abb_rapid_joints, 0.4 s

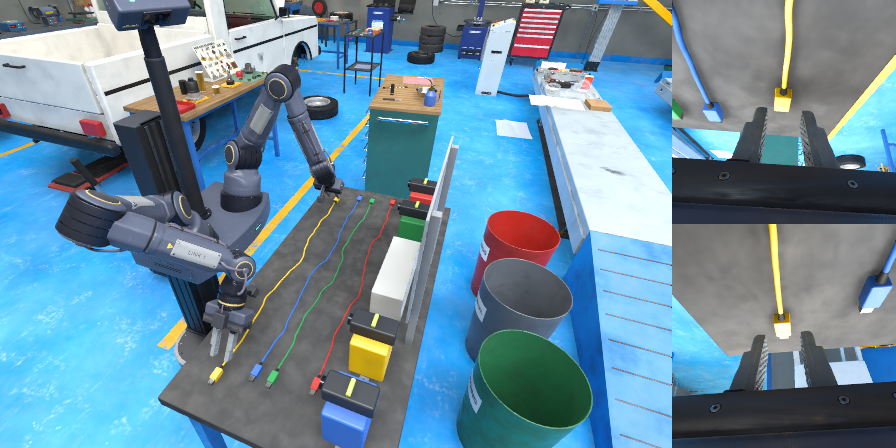R joints 54 39 46 121 -97 76 143, 370 -428 893, 0 -57 -82, 100 0 0, 30. L joints -27 40 -40 125 -63 34 142, 362 358 893, 0 57 -82, -100 -1 0, 30. Torso joints 540. Base. Camera 807 -785 1665, -28 75 -60, 93 36 0
T_ROB_R: MoveAbsJ [54.2,39.4,45.9,120.7,-97.3,76.1,143.2], vmax, fine, tool0;
T_ROB_R: g_MoveTo 30.3;
T_ROB_L: MoveAbsJ [-26.9,40.0,-40.3,124.7,-62.9,34.1,142.4], vmax, fine, tool0;
T_ROB_L: g_MoveTo 30.0;
Set_torso [540.2];
Set_base [0.0,0.0,0.0];

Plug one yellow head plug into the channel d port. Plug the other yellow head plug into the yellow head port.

T_ROB_R: MoveAbsJ [54.2,39.6,45.6,120.6,-97.6,76.1,143.4], vmax, fine, tool0;
T_ROB_L: MoveAbsJ [-26.6,40.4,-40.3,124.5,-63.0,33.7,142.5], vmax, fine, tool0;
Set_base [0.0,-0.2,0.0];
